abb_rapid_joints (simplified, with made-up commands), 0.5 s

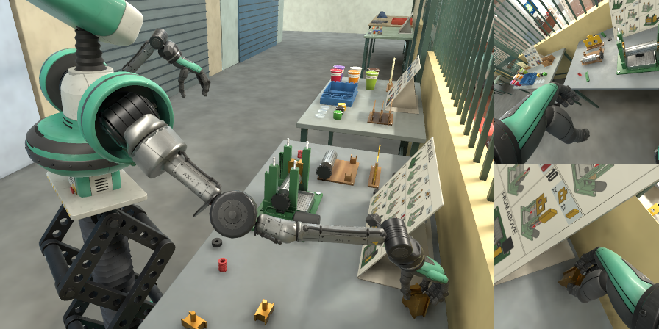R joints 29 46 16 44 45 -54 -26, 477 -685 44, -1 0 -100, 94 -34 -1, 23, tips 16 28 124, 20 66 125, 4 65 125, -12 63 122, -27 63 109. L joints 40 54 -11 129 66 -98 25, 422 221 336, 0 -1 -100, -94 34 0, 62, tips 15 -8 124, 21 -86 126, 4 -85 126, -12 -86 122, -28 -90 109. Torso joints 317. Base. Camera -225 -969 706, 54 72 -44, 80 -60 -1
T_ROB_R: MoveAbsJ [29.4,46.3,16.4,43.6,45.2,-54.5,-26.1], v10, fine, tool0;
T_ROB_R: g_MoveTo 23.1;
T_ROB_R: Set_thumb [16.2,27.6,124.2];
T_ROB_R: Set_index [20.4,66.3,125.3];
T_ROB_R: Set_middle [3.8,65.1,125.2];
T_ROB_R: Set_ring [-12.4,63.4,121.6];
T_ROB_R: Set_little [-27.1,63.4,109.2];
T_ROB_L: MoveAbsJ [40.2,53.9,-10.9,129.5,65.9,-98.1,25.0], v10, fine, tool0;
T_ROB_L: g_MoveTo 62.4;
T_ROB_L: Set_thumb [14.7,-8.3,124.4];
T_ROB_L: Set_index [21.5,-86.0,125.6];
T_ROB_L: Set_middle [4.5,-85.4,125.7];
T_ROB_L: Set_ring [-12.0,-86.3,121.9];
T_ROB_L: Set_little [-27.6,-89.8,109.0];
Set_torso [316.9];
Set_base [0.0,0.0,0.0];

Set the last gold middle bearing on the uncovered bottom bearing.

T_ROB_R: MoveAbsJ [27.6,46.8,17.0,47.1,45.1,-56.2,-24.1], v30, fine, tool0;
T_ROB_R: g_MoveTo 8.3;
T_ROB_R: Set_thumb [16.2,54.4,114.8];
T_ROB_R: Set_index [20.9,51.1,120.2];
T_ROB_R: Set_middle [4.2,55.2,121.6];
T_ROB_R: Set_ring [-11.7,58.7,120.0];
T_ROB_R: Set_little [-27.1,61.4,109.1];
T_ROB_L: MoveAbsJ [40.0,54.0,-10.7,129.6,66.0,-98.1,25.0], v10, fine, tool0;
T_ROB_L: g_MoveTo 62.3;
T_ROB_L: Set_thumb [14.7,-8.6,124.4];
T_ROB_L: Set_index [21.5,-85.8,125.7];
T_ROB_L: Set_middle [4.5,-86.1,125.7];
T_ROB_L: Set_ring [-12.0,-86.2,121.8];
T_ROB_L: Set_little [-27.6,-89.9,109.1];
